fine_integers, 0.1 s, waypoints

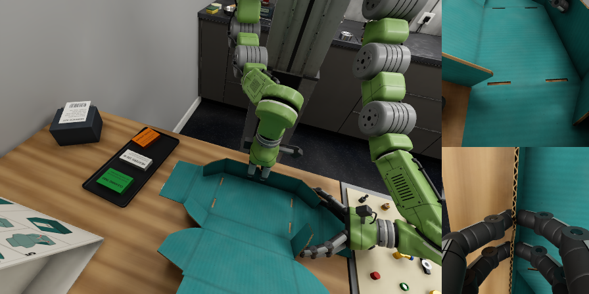R 482 -24 938, -11 1 -99, 99 9 -11, 0, tips 19 -5 146, 18 7 146, -18 5 145, -18 -8 146. L 575 133 914, -8 -90 -44, -100 8 0, 126, tips 18 87 137, 18 -91 136, -18 -81 142, -18 84 140. Base. Camera 879 -53 1427, -67 -15 -73, -30 95 9
48228,-2404,93790,-20596,-22464,1069,0,1877,-511,14579,1842,726,14559,-1842,463,14498,-1842,-779,14575,57526,13342,91434,14590,-15835,9102,12610,1813,8684,13731,1842,-9099,13552,-1842,-8140,14152,-1842,8445,13964,0,0,0

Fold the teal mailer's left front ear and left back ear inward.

48130,-2461,93146,-20540,-22485,1173,0,1863,1606,13317,1842,-2566,12491,-1842,-2240,12803,-1842,2623,12282,58030,10935,91126,14605,-15812,9105,12610,1813,8658,13744,1842,-8715,13786,-1842,-8180,14133,-1842,8483,13944,20,55,2
